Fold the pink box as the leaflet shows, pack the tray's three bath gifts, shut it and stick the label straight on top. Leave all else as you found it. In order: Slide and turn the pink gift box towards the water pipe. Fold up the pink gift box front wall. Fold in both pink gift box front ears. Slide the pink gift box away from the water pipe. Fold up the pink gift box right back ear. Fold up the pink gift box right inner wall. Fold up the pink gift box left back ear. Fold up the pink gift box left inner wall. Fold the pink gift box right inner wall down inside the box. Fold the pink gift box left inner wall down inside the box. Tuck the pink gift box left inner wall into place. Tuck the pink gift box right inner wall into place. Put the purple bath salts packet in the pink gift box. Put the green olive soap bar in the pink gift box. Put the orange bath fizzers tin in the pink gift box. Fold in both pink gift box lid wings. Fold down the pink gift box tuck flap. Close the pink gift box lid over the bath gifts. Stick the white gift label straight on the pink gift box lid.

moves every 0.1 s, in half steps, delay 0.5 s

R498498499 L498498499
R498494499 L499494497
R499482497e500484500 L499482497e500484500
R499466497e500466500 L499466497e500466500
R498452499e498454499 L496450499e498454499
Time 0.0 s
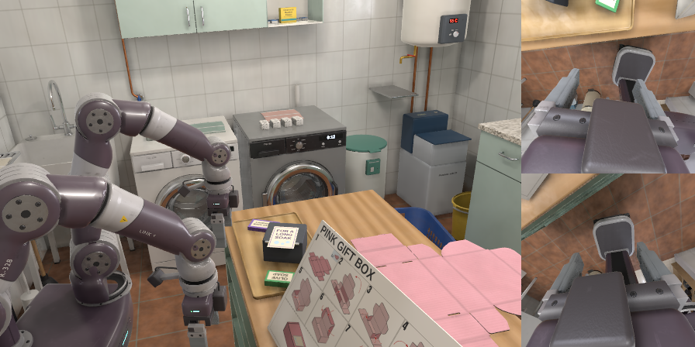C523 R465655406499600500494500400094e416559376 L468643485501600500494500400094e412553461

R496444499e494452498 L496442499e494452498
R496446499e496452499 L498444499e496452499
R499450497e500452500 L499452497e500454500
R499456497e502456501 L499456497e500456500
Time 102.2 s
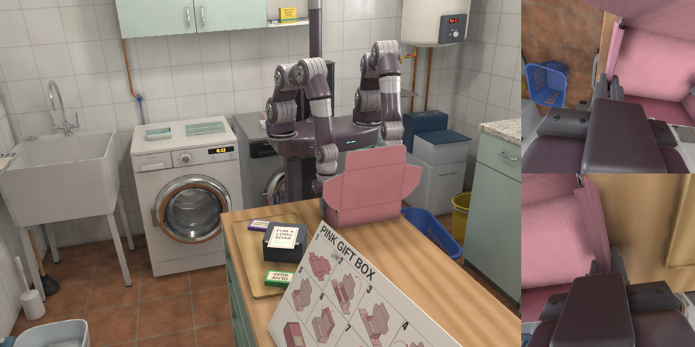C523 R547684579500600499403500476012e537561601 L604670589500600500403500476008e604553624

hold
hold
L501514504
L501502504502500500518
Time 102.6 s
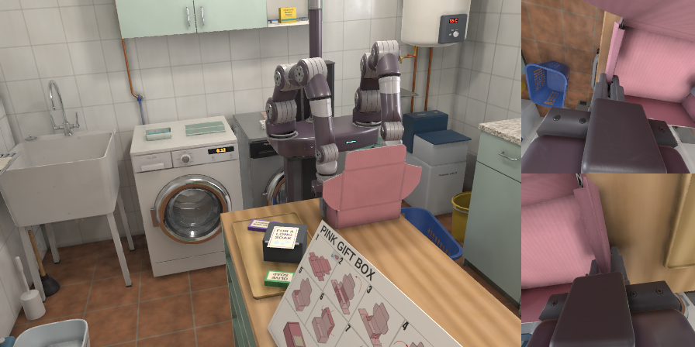C523 R547684579500600499403500476012e537561601 L604671589500600499403500476008e604554624

L501500504
hold
L500500502
L500500502
hold
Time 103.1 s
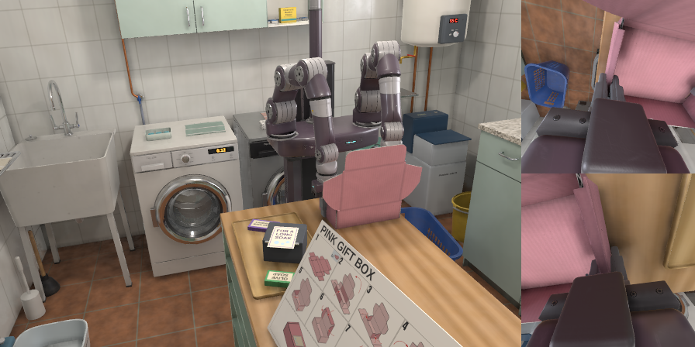C523 R547684579500600499403500476012e537561601 L604671589500600499403500476008e604554624

hold
L502498500
L503494497500500498495
L505494497
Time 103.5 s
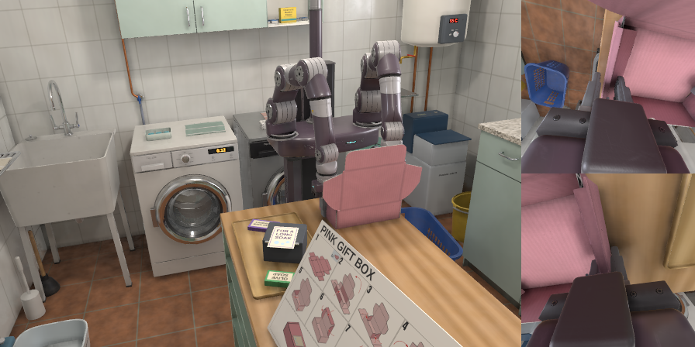C523 R547684579500600499403500476012e537561601 L604671589500600500403500476027e604554624

L506496499500500500492
L508498500
L510500502
L510500502
L510500502
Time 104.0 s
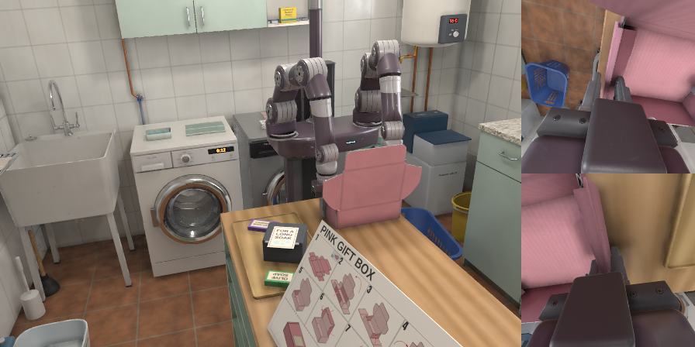C523 R547684579500600499403500476012e537561601 L604670589500600500403500476026e604553625

hold
L508500502
hold
hold
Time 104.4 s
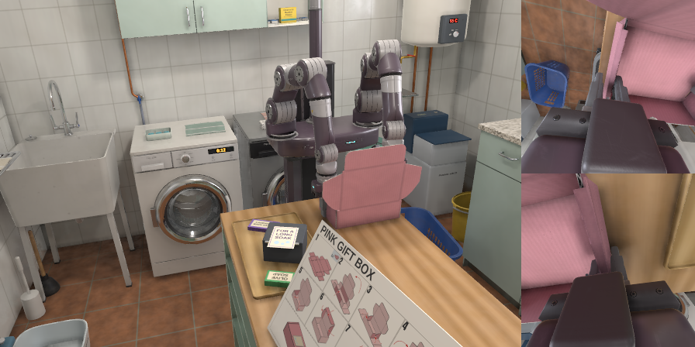C523 R547684579500600499403500476012e537561601 L605670589499600500403499476020e605553625

L509498504
L511498505
hold
L509498504503500497507
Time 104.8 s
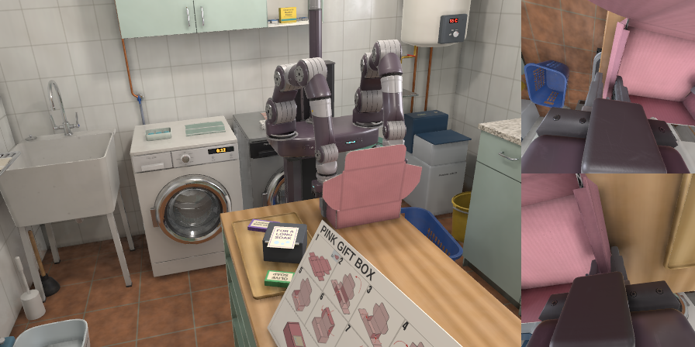C523 R547684579500600499403500476012e537561601 L605670589499600499403499476020e605553625

hold
hold
hold
hold
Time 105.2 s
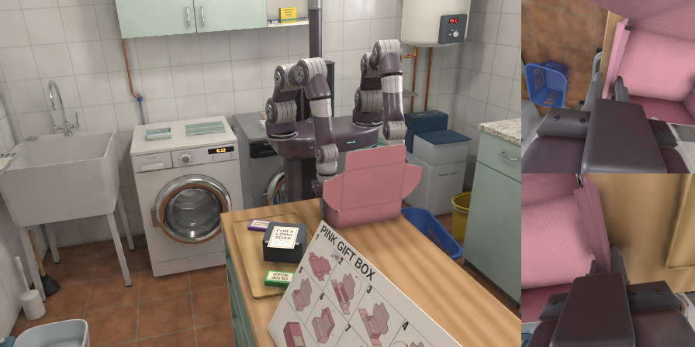C523 R548684579500600499403500476012e537561601 L605670589499600499403499476021e606553625

L501498502
L498500501500500498490
L498500501500500498480
hold
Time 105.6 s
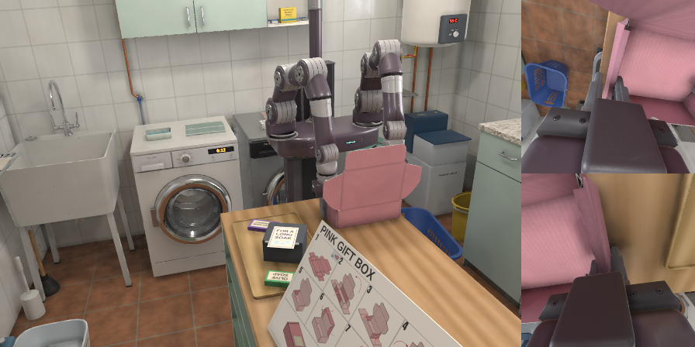C523 R548684579500600499403500476012e537561601 L605670590499600500403499476021e605553625

hold
hold
hold
R493516504
hold
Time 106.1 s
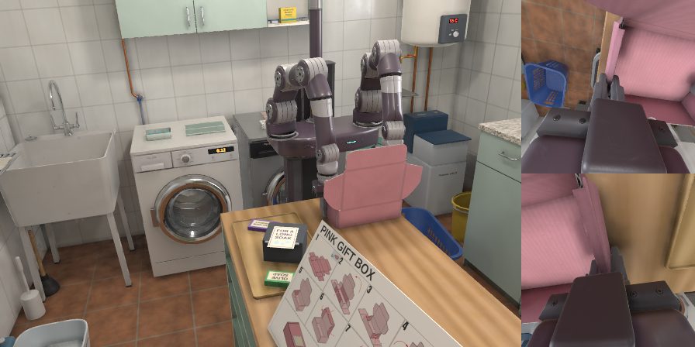C523 R548684579500600499403500476012e538561601 L604670589499600499403499476009e605553625

L505498503
L511498505
L515500506502500499510
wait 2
L505498503
hold
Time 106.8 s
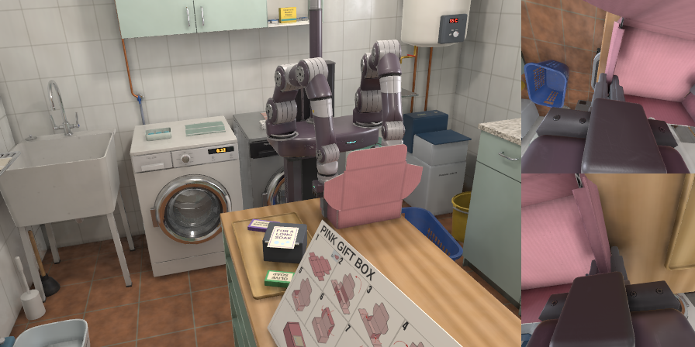C523 R548684579500600499403500476013e538561601 L604671589500600499403500475008e605553625

hold
hold
hold
L498500501
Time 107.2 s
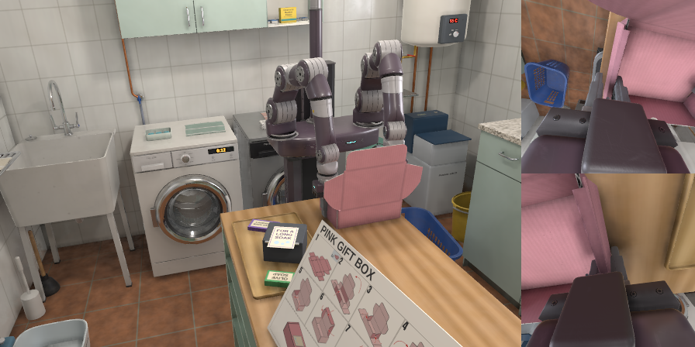C523 R548684579500600499403500476012e538561601 L606671590499600500403499475020e605553625

L492504500
L492518500
L494534499501500496500
L496544499501500494500
L498542500
L503526503500502498503
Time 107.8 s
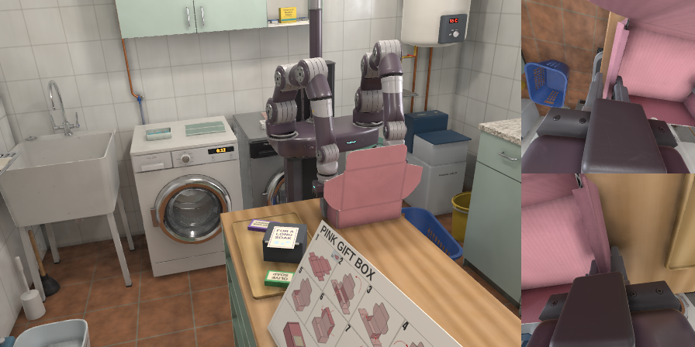C523 R548684579500600499403500476012e538561601 L605671590499600500403499475019e605553625

L511508505
L513498505500500498500
L513496505
L513496505500500498496
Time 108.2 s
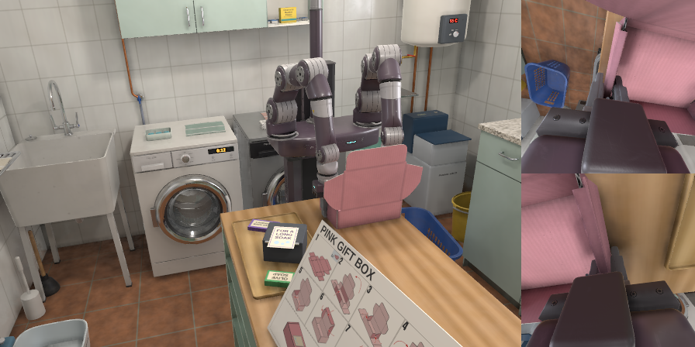C523 R548684579500600499403500476012e538561601 L604677589501600501403502475018e604557621

R493516504 L511496505500500500500
hold
hold
L511498505500500500506
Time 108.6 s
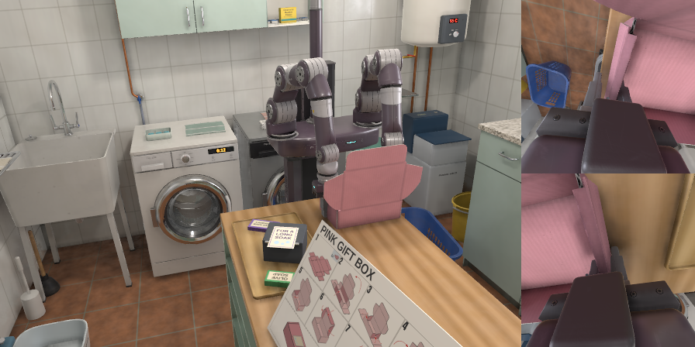C523 R548684579500600499403500476012e538561601 L606680590502600501403502476024e604560620

hold
hold
L509504504
L509510504
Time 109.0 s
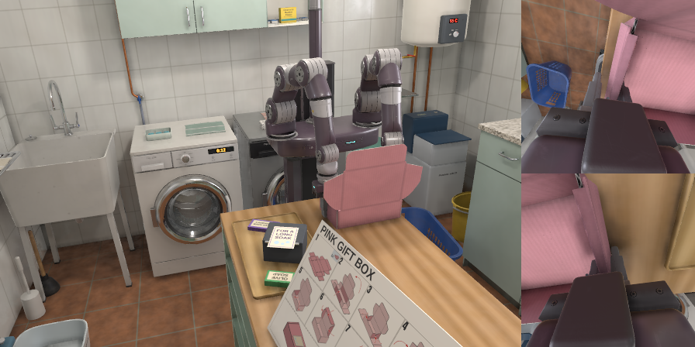C523 R548684579500600499403500476012e538561601 L606680590503600501403503476024e605560620

L509514504
L511520505
L511524505
L511522505
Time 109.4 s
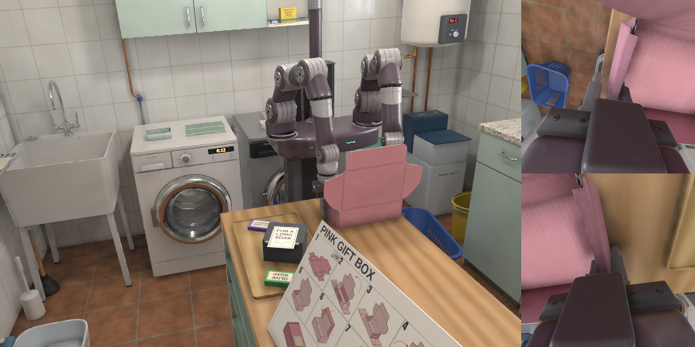C523 R548684579500600499403500476012e538561601 L606680590503600500403503476025e605560620

L511520505
L511518505
hold
hold
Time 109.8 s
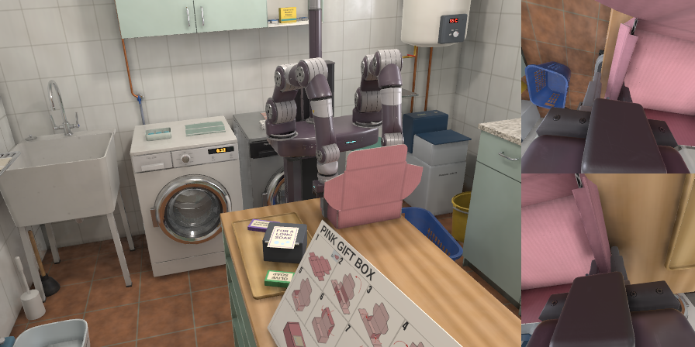C523 R548684579500600499403500476012e538561601 L606681590502600500403502476025e605560619

hold
L503510505
L497510503502500500510
L495508503501500502505
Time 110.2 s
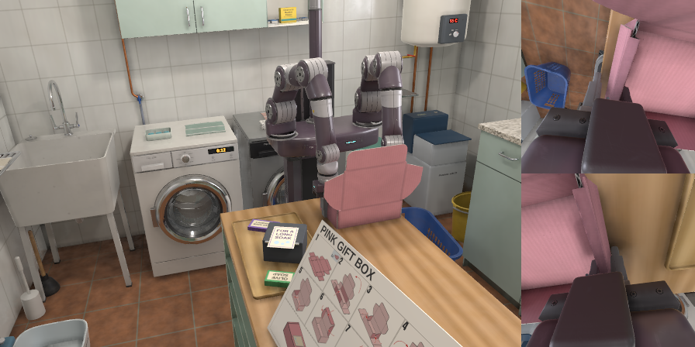C523 R548684579500600499403500476012e538561601 L606682589502600500403502476024e605562618

L494504501500500502500
hold
L496498499
hold
hold
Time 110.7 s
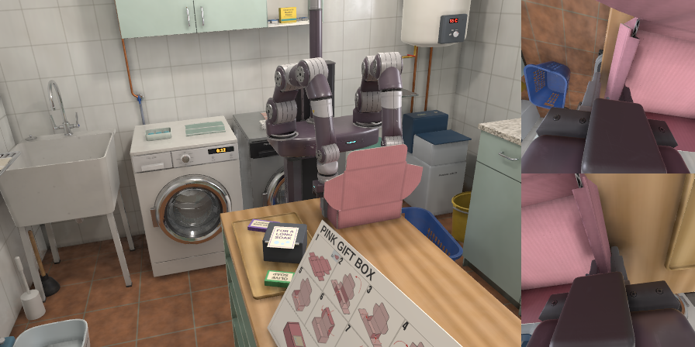C523 R548684579500600499403500476012e538561601 L606684590501600501403502476035e605562618

hold
hold
hold
hold
L496500499
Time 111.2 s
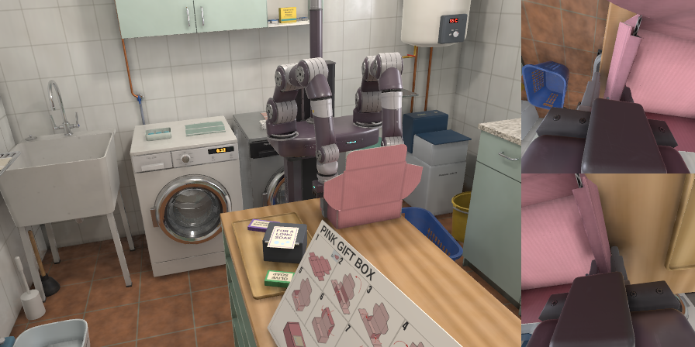C523 R548684579500600499403500476012e538561601 L605684590501600500403501476028e605563618

hold
L496500499
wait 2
L503496497485500501512
L506492493473500502500
L506492491468500503500
L505494489471498501500
L503494486470498497500
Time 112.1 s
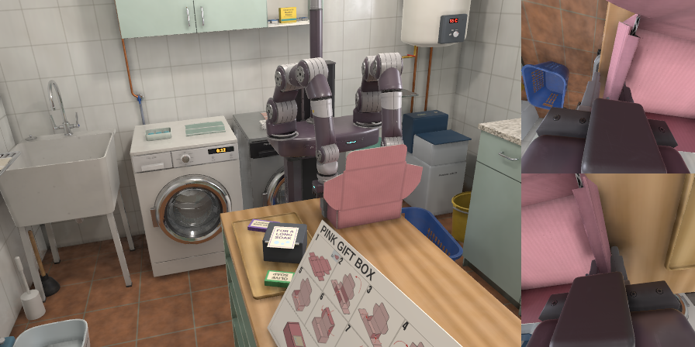C523 R548684579500600499403500476012e537561601 L605684589501600500403501476028e604563618

L501490486466500494500
L501484486466500488500
L502480484470498480500
L501480486473498475500
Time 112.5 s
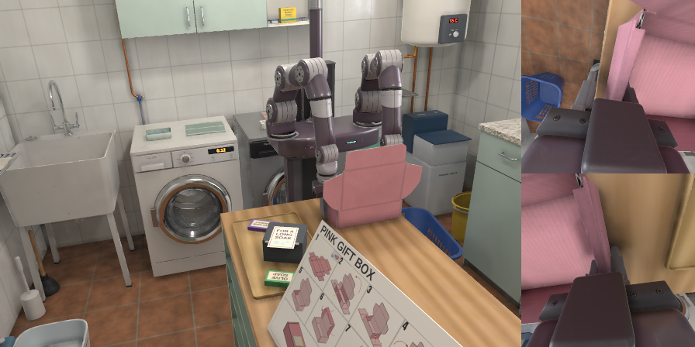C523 R548684579501600499403501476012e537561601 L606683589500599488403497476040e606561621

L503482488476500473500
L503484488479502474494
L505490489483502477500
L506496493486502482500
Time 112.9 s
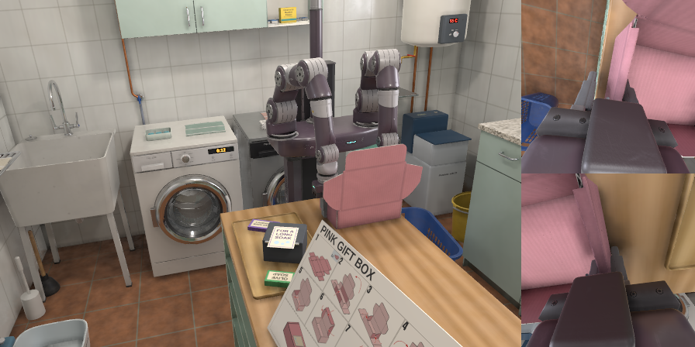C523 R548684579500600499403500476012e537561601 L607681585504593462403495476040e604561626

L507502498
L506504499
hold
L502502500500500498497
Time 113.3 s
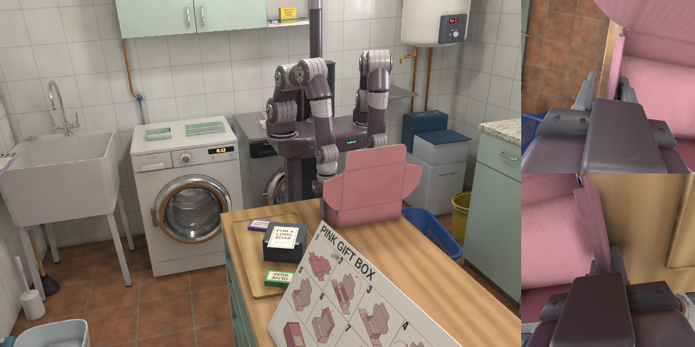C523 R548684579501600499403500476012e537561601 L608677583520582447403508476034e597561625

hold
hold
L504502501
hold
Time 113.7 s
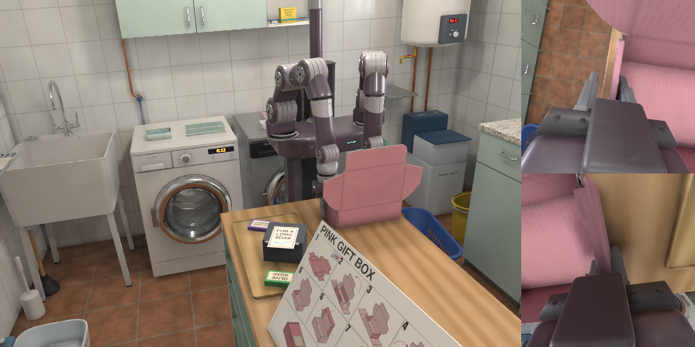C523 R548684579500600499403500476012e538561601 L609677582526577441404514476035e595564624

hold
L504510501
L502516500
L504520501
L504520499
L505522497
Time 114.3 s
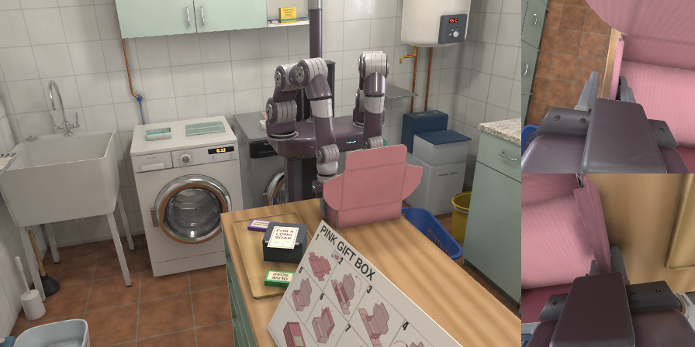C523 R548684579500600499403500476012e538561601 L609677582525577441404514476033e595564624

L505524495
L505524495
hold
hold
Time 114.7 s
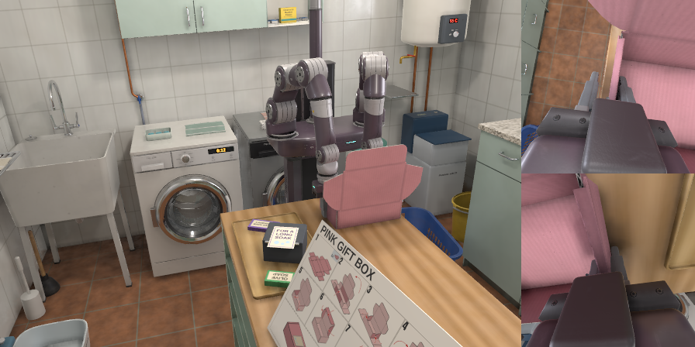C523 R548684579500600499403500476012e538561601 L609678582525577441404513476033e595565624

hold
L506520493
hold
hold
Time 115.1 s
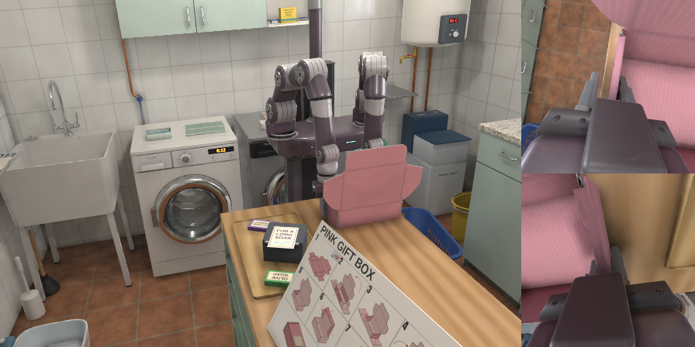C523 R548685579500600499403500476012e538562601 L609679582525578442404513476033e596566623

hold
hold
hold
hold
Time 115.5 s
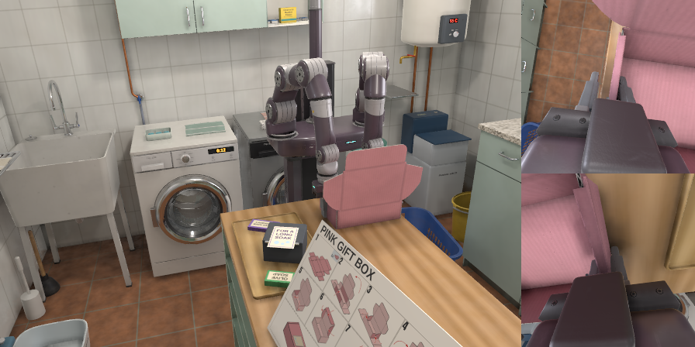C523 R548685579500600499403500476012e538562601 L609680582525579443404513477032e596566623

L503520495
L503522495
L503524497
L503524497
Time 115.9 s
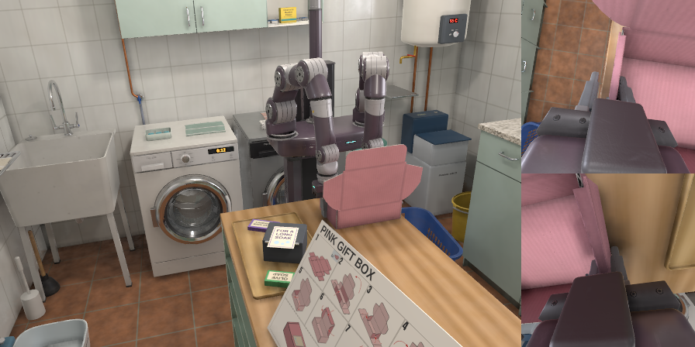C523 R548685579500600499403500476012e538562601 L609680582525579443404513477032e596566623

hold
hold
hold
L503522497
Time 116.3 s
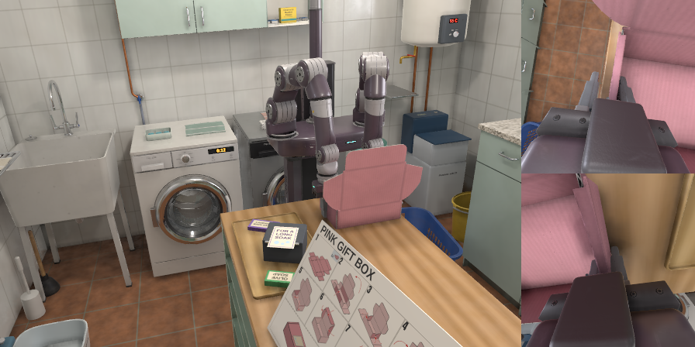C523 R548685579500600499403500476012e538562601 L609680582524579443404513477032e596566623

hold
hold
L503524497
L503526497
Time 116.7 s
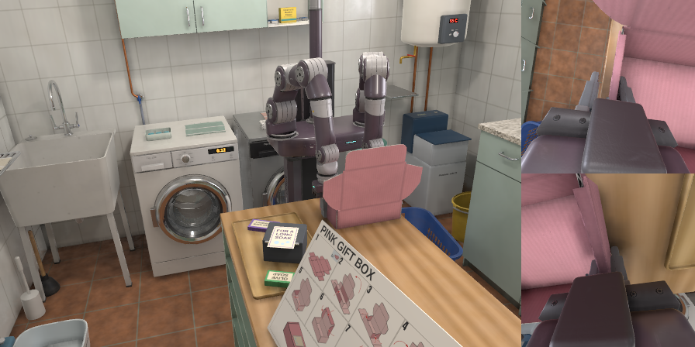C523 R548685579500600499403500476012e538562601 L609680582524579444404513477032e596566623

hold
L503526497
hold
hold
hold
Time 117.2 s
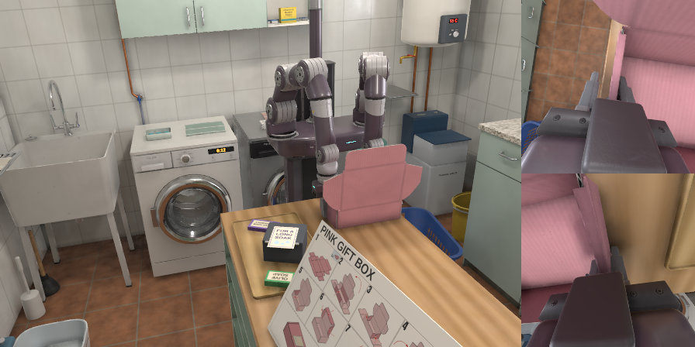C523 R548685579500600499403500476012e538562601 L608680582524579444404513477032e596566623

hold
hold
hold
hold
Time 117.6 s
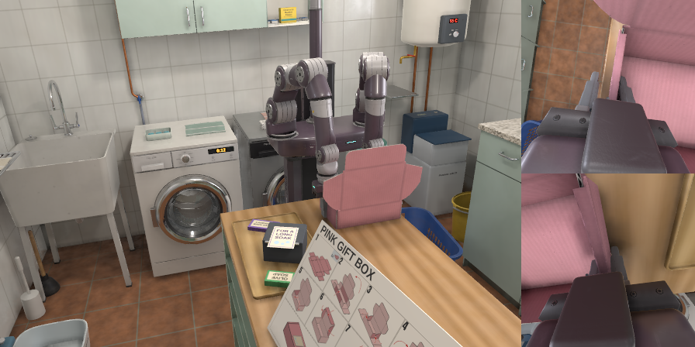C523 R548685579500600499403500476012e538562601 L608680582524580445404513477032e596566623

L503526497
L503528497
hold
L503530497
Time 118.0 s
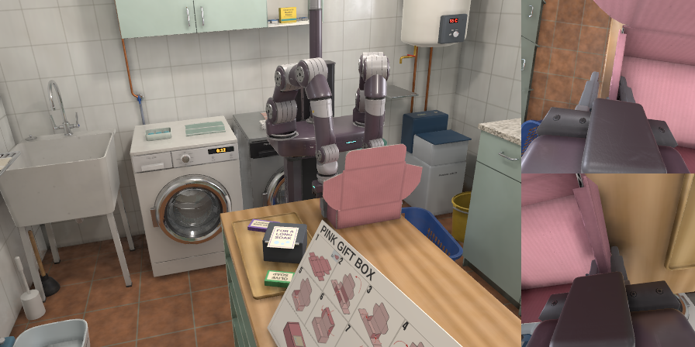C523 R548685579500600499403500476012e538562601 L608681582524580445404513477032e596566623

hold
hold
L505528495
hold
